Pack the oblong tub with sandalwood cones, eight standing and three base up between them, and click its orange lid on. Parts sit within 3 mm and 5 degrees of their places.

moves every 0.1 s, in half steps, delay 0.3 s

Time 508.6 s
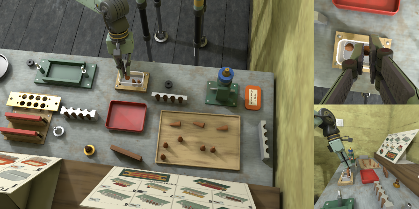C566 R450755397499592462400500502007e394725486

R500536500
R500528500
hold
hold
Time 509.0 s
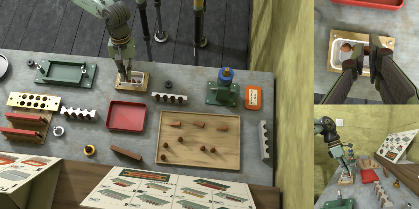C566 R450764397499592462400500503007e393729487

R500500500
hold
R500500500500500500504
hold
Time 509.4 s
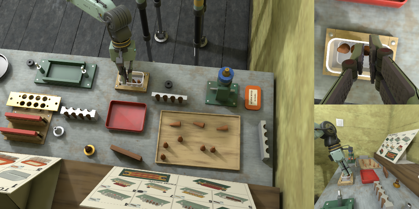C566 R450767397499592462400500503007e393731487

hold
hold
R500498500
R500488500
R504474498
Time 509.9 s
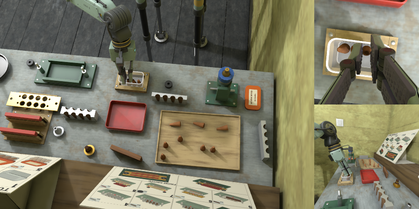C566 R450767397499592462400500503011e393731487

R518460483
R540456465500504500500
R561470449500506500500e518446411
R575488437500508500500e524446398
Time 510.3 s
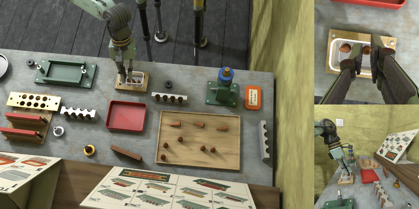C566 R451764397499592462400500503011e393729487

R579498432498508501500
R580500429497510499500
R582500428497510499500
R581500431497510499500e557470399
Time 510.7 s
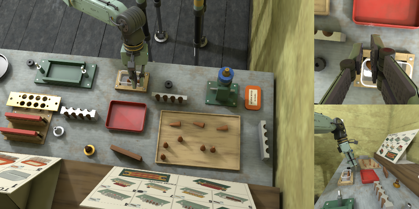C566 R464758386497593462400500507011e397719470

R583500430497510499500e564470404
R582500428497512499500e570474407
R580500429497512499500
R579500432497512499500
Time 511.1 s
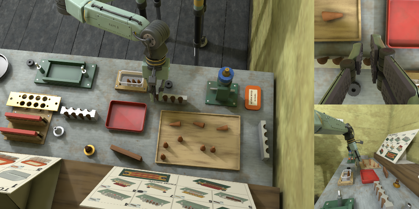C566 R481758372494592462401500515011e408713447

R583500430497510499500
R580500429498510501500e586494428
R580500429498510501500e592494434
R579500432496510500500e589500442
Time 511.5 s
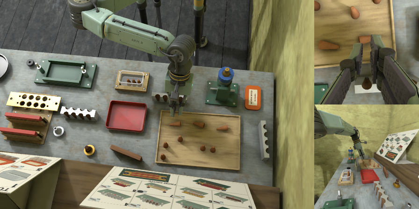C566 R498758357491592462403500523011e423709428

R577502433496508500500e589508447
R574502435497506499500e591508453
R563502443497506499500e578508464
R547500456e562506476
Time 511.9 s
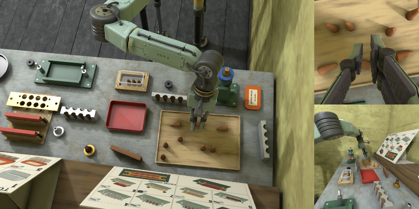C566 R515758343488591462405500530011e442708414

R524500478
R507502492
R499500498
R499500498500500500500
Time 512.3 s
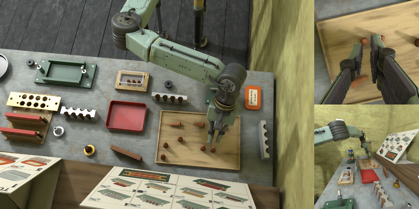C566 R527758333486591462406500533011e459709407

R500500500
hold
R497504499500500500506
R495522491
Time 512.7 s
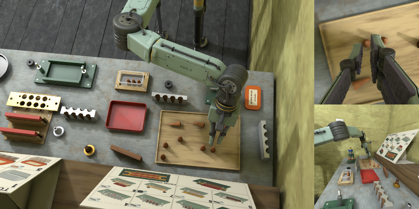C566 R527758332486591461406500533011e460710406

R493540483
R494544481
R493538483
R498520492
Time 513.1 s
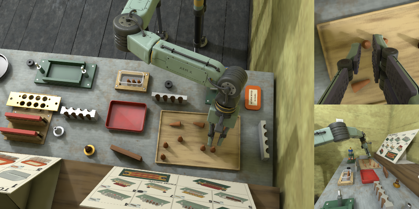C566 R526761331486591461406500533017e460711406

R499508498
hold
hold
R500500500500500500490
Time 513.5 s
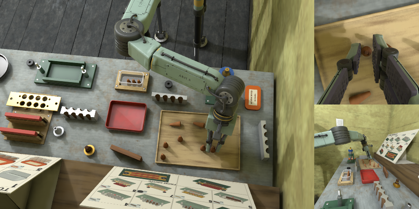C566 R526767329486591461406500533017e460715405

hold
hold
hold
hold
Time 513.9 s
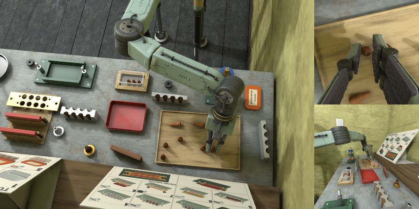C566 R525767329486591461406500533015e460715405

hold
R500494500
R498466501500502500500
R492436507500504500500e501464511
R472426524500508500500e481458519
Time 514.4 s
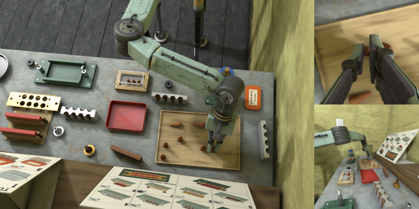C566 R525767329486591461406500533007e460715405

R447440545500512500500e453460530
R429466561502514499500e428470539
R420490571502516499500e416496539
R419504573502518499500e416518534
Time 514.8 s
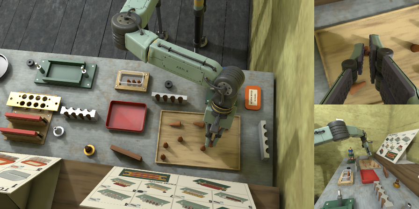C566 R522756332485591462407500537007e459710407

R417506573503518501500
R418504572504520500500
R419504573504520500500
R418504574503520501500e430494561
